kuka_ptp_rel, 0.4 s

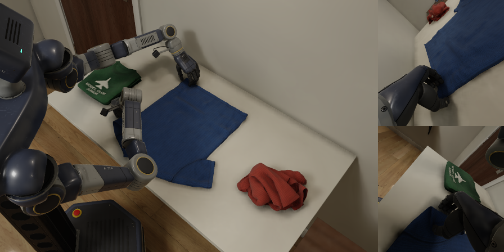R joints -31 60 -70 64 74 -62 -34, 237 295 816, 1 -2 -100, -47 88 -2, 47, tips 14 16 124, 21 77 126, 4 78 126, -13 78 122, -28 80 109. L joints 63 65 -61 41 89 -79 -83, 534 491 816, 4 3 -100, -64 77 0, 39, tips 15 -20 125, 21 -73 125, 4 -74 125, -13 -75 122, -28 -76 110. Torso joints 534. Base. Camera 389 -673 1897, 9 63 -77, 99 -13 0

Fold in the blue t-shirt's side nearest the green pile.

R: PTP_REL {A1 0.03, A2 0.04, A3 0.10, A4 -0.21, A5 0.36, A6 -0.22, A7 -0.82}
R: GRIP(38.1)
R: SET_thumb({thumb_x 0.5, thumb_y 4.1, thumb_z -0.6})
R: SET_index({index_x 0.0, index_y -6.2, index_z 0.0})
R: SET_middle({middle_x 0.0, middle_y -5.2, middle_z 0.0})
R: SET_ring({ring_x 0.0, ring_y -4.8, ring_z 0.0})
R: SET_little({little_x 0.1, little_y -3.6, little_z 0.8})
L: PTP_REL {A1 -0.02, A2 0.02, A3 0.00, A4 0.18, A5 -0.03, A6 -0.01, A7 0.21}
L: GRIP(31.6)
L: SET_thumb({thumb_x 0.5, thumb_y -5.8, thumb_z 0.8})
L: SET_index({index_x 0.0, index_y 3.9, index_z 0.7})
L: SET_middle({middle_x 0.0, middle_y 4.3, middle_z 0.9})
L: SET_ring({ring_x 0.0, ring_y 4.9, ring_z 0.0})
L: SET_little({little_x 0.0, little_y 3.4, little_z 0.0})
